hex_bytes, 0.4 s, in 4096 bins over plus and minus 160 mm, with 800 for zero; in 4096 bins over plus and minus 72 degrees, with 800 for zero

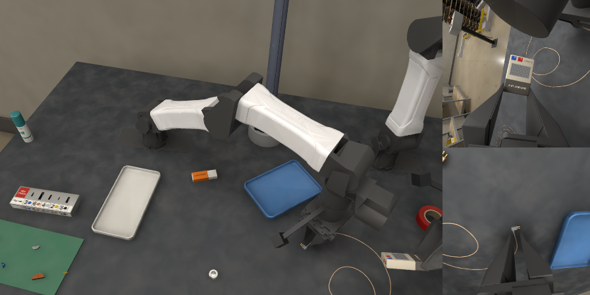R 190 739 392, 5 99 11, -66 -6 75, 16. L 353 622 294, -54 63 -56, 17 73 66, 45. Camera 757, 0 75 67, 100 0 0

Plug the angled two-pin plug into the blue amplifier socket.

8107F07FC80280B7DBC8D800800800800800800879
